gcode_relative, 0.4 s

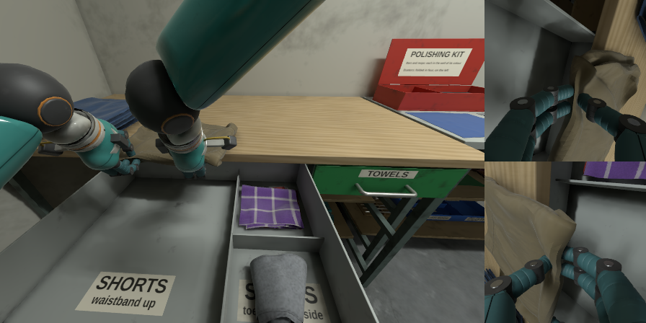R 532 106 831, 63 11 -77, -76 -14 -64, 4, tips 0 -22 144, 12 -1 145, -12 -1 145. L 542 266 831, 64 13 -76, 74 15 65, 4, tips 0 23 145, 12 2 145, -12 1 145. Base. Head 0 33. Camera 197 0 1056, 84 0 -54, 0 -100 0

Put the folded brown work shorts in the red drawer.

T1 G91 G1 X-1.8 Y1.3 Z-0.7 A0.0 B0.0 C0.0 S0.0
T2 G91 G1 X-2.0 Y0.8 Z-0.4 A0.0 B0.0 C0.0 S0.0
